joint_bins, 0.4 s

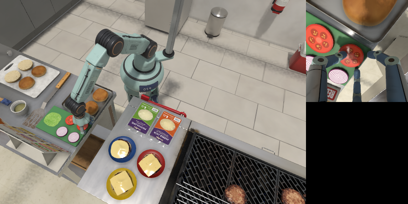R joints 57 44 89 0 44 -102, 289 -485 20, -5 -4 -100, 71 71 -6, 58, tips 0 -37 146, 32 19 147, -32 18 147. Torso joints 317. Base. Camera 901 -339 1121, -49 23 -84, 35 93 5

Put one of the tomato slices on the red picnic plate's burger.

119 126 132 127 126 138 104 128 128 128 128 128 128 128 128 128 128 128 128 128
